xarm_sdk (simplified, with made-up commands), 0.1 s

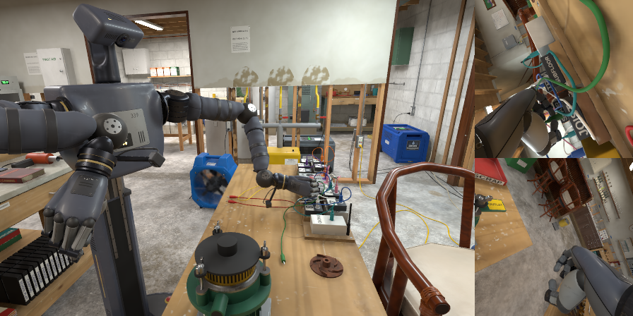R 396 -290 252, -22 -26 -94, 75 -66 0, 7, tips 18 31 107, 18 64 108, 7 43 74, -10 40 66, -21 39 60. L 525 535 84, 38 89 -25, -92 38 -3, 1, tips 17 -34 106, 19 -56 108, 7 -45 63, -10 -43 56, -22 -42 51. Base. Camera 849 -432 532, -57 77 -30, 81 59 -3
right.set_servo_cartesian([395.6, -290.4, 252.0, 180.0, 19.9, 48.7])
right.set_gripper_position(65)
right.move_thumb(17.8, 31.1, 106.5)
right.move_index(17.7, 63.5, 107.7)
right.move_middle(6.6, 43.2, 74.4)
right.move_ring(-9.8, 40.1, 65.9)
right.move_little(-21.3, 38.8, 59.8)
left.set_servo_cartesian([525.4, 534.9, 84.2, -173.2, 75.5, -106.0])
left.set_gripper_position(8)
left.move_thumb(16.9, -34.5, 106.2)
left.move_index(18.6, -55.7, 107.7)
left.move_middle(6.7, -45.0, 62.6)
left.move_ring(-10.1, -43.1, 55.5)
left.move_little(-22.0, -42.1, 50.9)
base.move(0.0, 0.0, 0.0)

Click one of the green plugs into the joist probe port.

right.set_servo_cartesian([395.7, -290.3, 251.9, 180.0, 19.9, 48.7])
right.move_thumb(17.8, 30.3, 106.5)
right.move_index(17.4, 63.8, 107.7)
right.move_middle(6.6, 43.3, 74.6)
right.move_ring(-9.8, 40.0, 65.7)
right.move_little(-20.6, 38.9, 59.2)
left.set_servo_cartesian([525.3, 535.2, 80.7, -173.6, 75.5, -106.3])
left.set_gripper_position(0)
left.move_thumb(18.3, -42.0, 102.8)
left.move_index(20.1, -48.4, 103.7)
left.move_middle(6.7, -44.3, 63.3)
left.move_ring(-10.6, -42.8, 55.6)
left.move_little(-21.4, -41.5, 50.7)
